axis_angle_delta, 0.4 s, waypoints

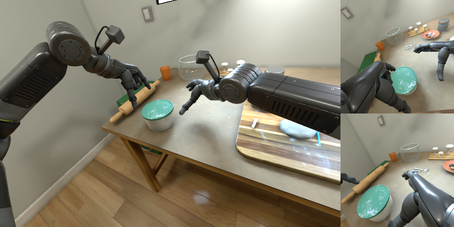R 638 257 112, -21 76 -61, 97 26 0, 96, tips 15 -35 108, 21 130 107, 4 130 108, -12 129 106, -30 124 85. L 549 359 177, 5 -24 -97, -97 -26 1, 72, tips 15 13 123, 15 -106 124, 6 -43 74, -9 -40 66, -21 -39 59. Head 31 18. Camera 269 51 378, 64 49 -60, 48 -86 -19

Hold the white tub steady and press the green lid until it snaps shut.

right position: 0.1 -0.3 0.4; rotation: -0.86 0.50 -0.11 0.2; thumb: 0.0 -0.1 -0.2; index: 0.0 0.0 0.0; middle: 0.0 0.1 0.0; ring: 0.0 0.2 -0.2; little: -0.1 0.1 -0.2
left position: -0.5 -0.1 0.4; rotation: -0.90 0.31 -0.31 0.3; gripper: 7.2; thumb: 0.0 -0.1 0.0; index: 0.0 0.0 0.0; middle: 0.0 0.0 0.0; ring: 0.0 0.0 -0.1; little: 0.0 0.0 0.0
head: 0.1 0.2
